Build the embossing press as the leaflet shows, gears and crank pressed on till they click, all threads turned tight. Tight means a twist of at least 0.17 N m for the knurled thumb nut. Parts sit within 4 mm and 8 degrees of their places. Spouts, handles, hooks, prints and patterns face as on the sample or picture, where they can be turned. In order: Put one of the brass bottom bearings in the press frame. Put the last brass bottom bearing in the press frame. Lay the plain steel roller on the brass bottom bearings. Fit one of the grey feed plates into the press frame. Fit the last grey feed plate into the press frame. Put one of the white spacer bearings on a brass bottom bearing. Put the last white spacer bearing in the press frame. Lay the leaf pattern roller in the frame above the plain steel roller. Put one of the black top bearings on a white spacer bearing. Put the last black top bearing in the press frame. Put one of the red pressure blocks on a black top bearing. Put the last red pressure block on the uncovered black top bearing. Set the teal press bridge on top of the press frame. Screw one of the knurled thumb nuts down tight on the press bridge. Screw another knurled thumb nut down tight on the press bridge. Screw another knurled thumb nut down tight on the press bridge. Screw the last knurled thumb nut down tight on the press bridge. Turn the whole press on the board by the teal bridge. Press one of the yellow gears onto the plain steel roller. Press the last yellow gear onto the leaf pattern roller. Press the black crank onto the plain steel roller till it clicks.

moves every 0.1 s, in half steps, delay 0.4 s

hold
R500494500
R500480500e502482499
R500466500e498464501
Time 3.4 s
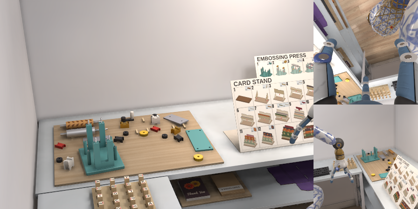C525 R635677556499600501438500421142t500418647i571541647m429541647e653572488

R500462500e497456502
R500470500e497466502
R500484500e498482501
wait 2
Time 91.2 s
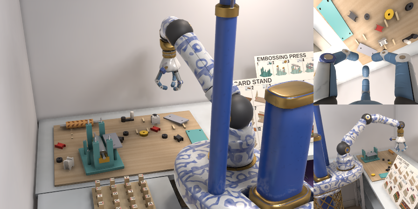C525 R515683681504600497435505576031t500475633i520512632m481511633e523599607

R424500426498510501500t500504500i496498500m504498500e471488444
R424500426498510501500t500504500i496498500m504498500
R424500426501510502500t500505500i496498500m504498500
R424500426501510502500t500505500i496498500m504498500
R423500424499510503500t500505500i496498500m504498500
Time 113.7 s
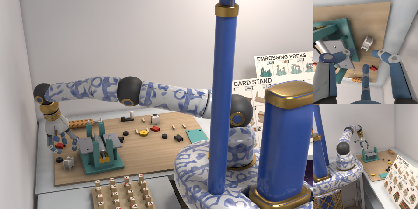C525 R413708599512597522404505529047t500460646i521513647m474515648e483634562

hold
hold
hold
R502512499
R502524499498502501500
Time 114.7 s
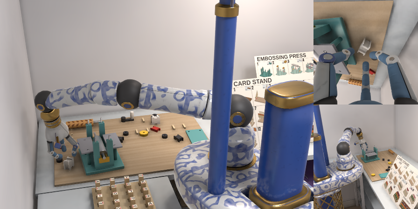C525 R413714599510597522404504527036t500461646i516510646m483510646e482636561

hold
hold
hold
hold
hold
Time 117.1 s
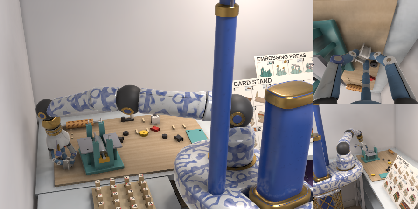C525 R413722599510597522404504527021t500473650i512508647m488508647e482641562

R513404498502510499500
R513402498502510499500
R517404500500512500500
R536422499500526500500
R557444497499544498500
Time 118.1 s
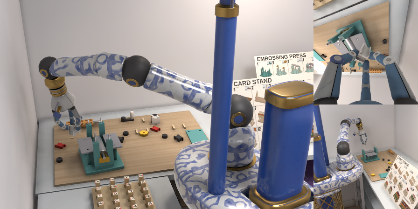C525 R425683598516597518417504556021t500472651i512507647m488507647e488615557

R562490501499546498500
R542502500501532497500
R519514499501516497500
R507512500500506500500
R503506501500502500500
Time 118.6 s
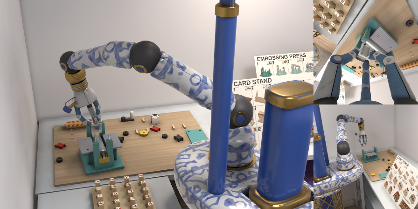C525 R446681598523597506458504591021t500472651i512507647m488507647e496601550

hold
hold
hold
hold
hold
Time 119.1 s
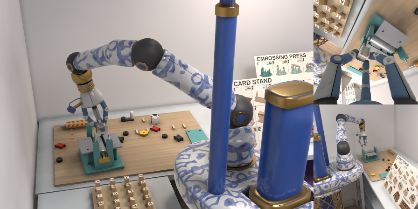C525 R450683598524597504469504595021t500472651i512507647m488507647e497599549

R500512500
R502522499497502499500
R501528497496504498500
R501528497
R500524500
R500518500498500501500
hold
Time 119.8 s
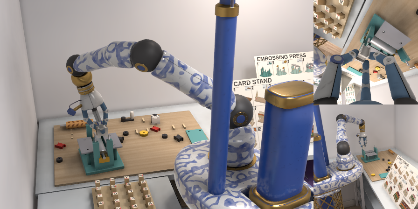C525 R450685598525597503469505595021t500472651i512507647m488507647e496600549

hold
hold
R501510502
R501524502
R500536500
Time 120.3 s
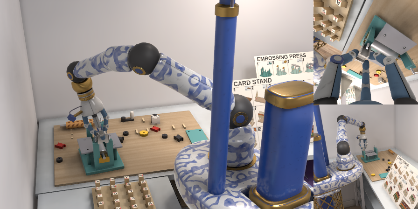C525 R450691597525597501471507595021t500472651i512507647m488507647e495603550

R502544499e487522495
R502546499
R500544500
R501534502
R500522500
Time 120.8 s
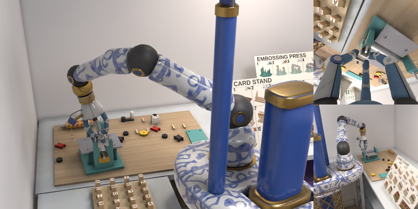C525 R450696597525597501471507595021t500472651i512507647m488507647e494605551

R502510499
R501504502
hold
hold
hold
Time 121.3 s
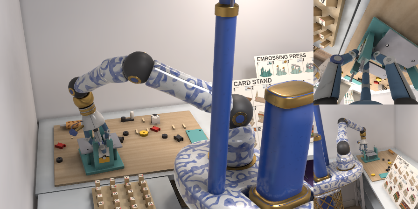C525 R450706597525597501471507595021t500472651i512507647m488507647e491610550

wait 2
Rt500495499i504502500m496502500
hold
R502500499t500496498
Rt500495499i503502500m496502500
Rt500495499i501501500
Rt500494499m499501500
R500500500t500495498
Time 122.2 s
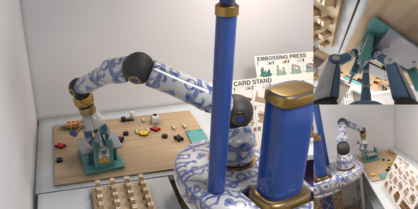C525 R450707598525597501471507595026t500469650i514508646m487508646e490610551

hold
Rt500499499
hold
hold
R500486500
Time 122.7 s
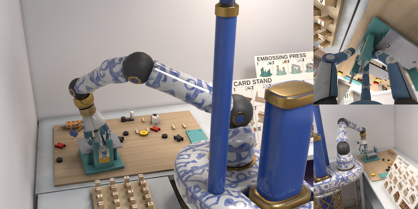C525 R450707597525597501471507595035t500461648i516509646m483510646e491610550

R500472500
R500456500
R500446500
R500442500
R500442500
R500454500
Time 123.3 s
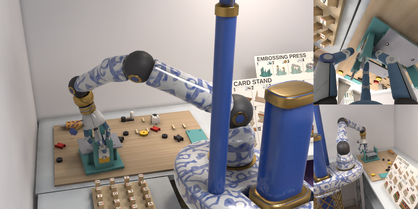C525 R450704597525597501471507595036t500460647i516509646m483510646e491608550

R501468502
R501482502
hold
R500498500
hold
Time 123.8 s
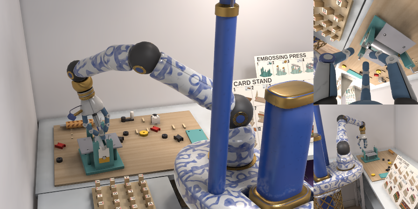C525 R450689597525597501470507595036t500460647i516509646m483510646e495602550

R500500500
hold
hold
R505496511e501502497
R513492525501502502500
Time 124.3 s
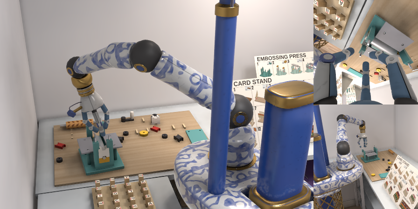C525 R450687597525597501471507595036t500460647i516509646m483510646e496601550

R523498545501502504500
R534506564499502506500
R541510576499502506500
R545512586500502507500
R548512591500504507500
R546508592500504507500
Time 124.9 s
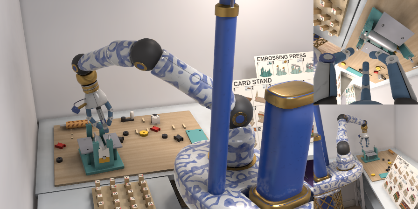C525 R454687605523597501471506596036t500460647i516509646m484510646e497600552

R546506592502502506500e506504551
R548502591502502506500e508506550
R548500591501504509500e511506555
R546500592501504509500
R545500590500502507500
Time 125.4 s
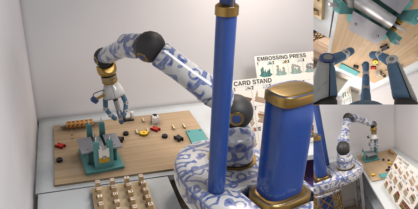C525 R466689629517599500474505596036t500460647i516509646m484510646e499598566

R548502591502502506500
R548508591503504508500
R546518587501504509500
R545530586500502507500
R542540583502502506500
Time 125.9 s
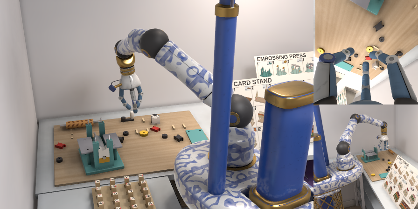C525 R478690654510599499476503597036t500460647i516509646m484510646e502601582

R541546581502504506500
R542548578502502506500
R538544573503502508500
R530540562502502506500
R519536538501502504500
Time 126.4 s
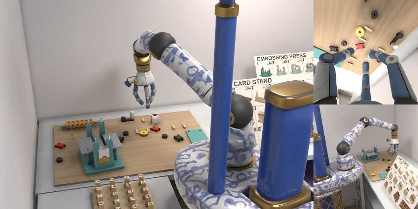C525 R490698678504600500479501598036t500460647i516509646m484510646e509609602

R507532517
R501518504
R500506500
Re491502494
R500500500
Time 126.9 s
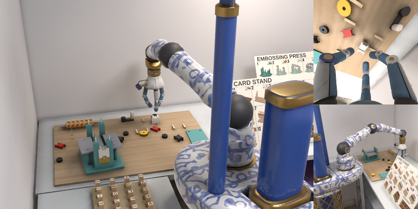C525 R498709694499600500481500598036t500460647i516509646m484510646e517623618

hold
hold
hold
hold
R500510500
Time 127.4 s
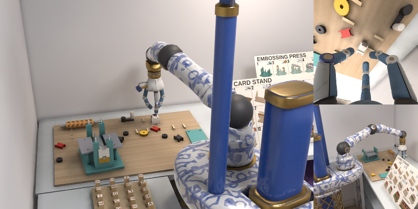C525 R498711694499600500481500598036t500460647i516509646m484510646e516625618

R502524499
R501536497502498499500
R499540498
R500534500
R503526501
R500514500
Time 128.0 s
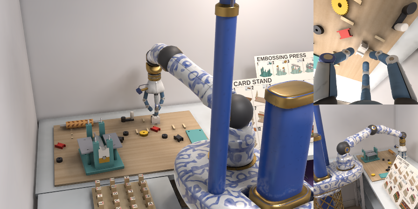C525 R499714694499600500481500598036t500460647i516509646m484510646e516626618

R499506498
hold
R500500500
hold
hold
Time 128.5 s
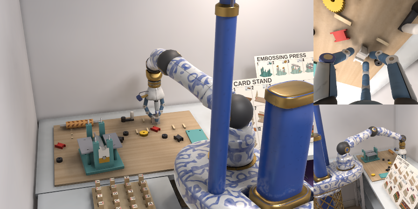C525 R499722694500600501481499598036t500460647i516509646m484510646e515630619

hold
Rt500504502i496498500m503498500
hold
Rt500504502i496498500m504498500
Rt500505502m503498500
Rt500506501
Rt500507500
Rt500509499
Rt500509499
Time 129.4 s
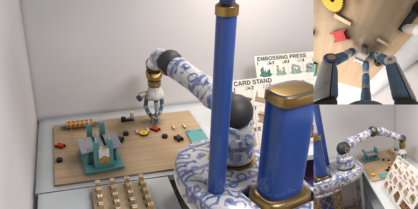C525 R499722694500600501480499598029t500464649i513507647m486508647e515630619

Rt500509499
Rt500510498i499498500m500497500
Rt500510498i499496500m501495500
Ri499493499m501493499
R500498500i499491499m501491498
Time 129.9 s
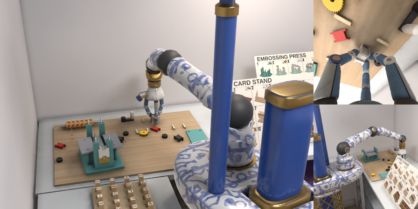C525 R499722694500600501480499598022t500472650i512508647m488508647e515630619

R502486499i498491497m501492497
R502468496
R505448487
R510434479
R513422474
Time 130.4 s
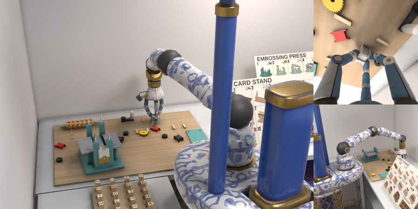C525 R498722694500600501480499598021t500473651i512508648m488508648e515630619

R514412471
R517408469
R516408467e504438461
R514416471e504450463
R512428475
